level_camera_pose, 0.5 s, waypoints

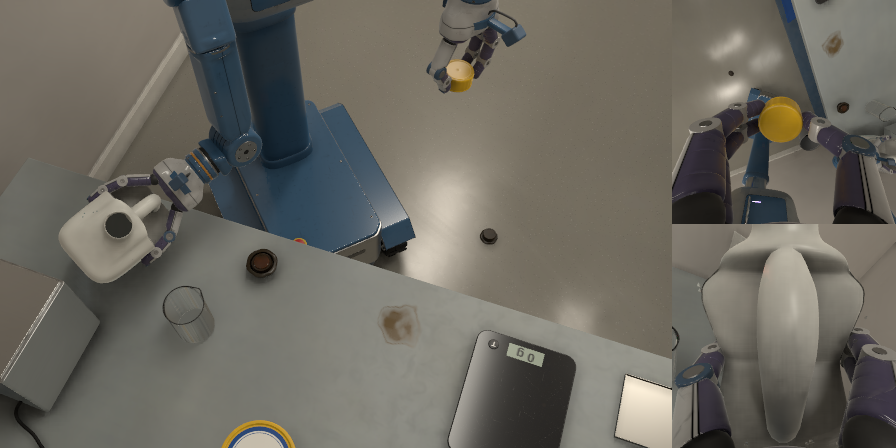R -398 976 565, -78 16 -61, -57 -58 58, 113, tips 0 -67 147, 12 64 148, -12 62 147. L 141 772 689, -5 100 -7, -73 -8 -68, 37, tips 0 25 145, 12 -28 146, -12 -30 146. Camera 2036, -4 87 50, 100 5 0
R401744391422516439443442558113t500500500i500500500m500500500 L535693422495600493427492432037t500500500i500500500m500500500

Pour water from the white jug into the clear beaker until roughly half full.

R401742393422515439444440558098t500539503i500472503m500470501 L535693423495600493427491432023t500468486i500530488m500526492
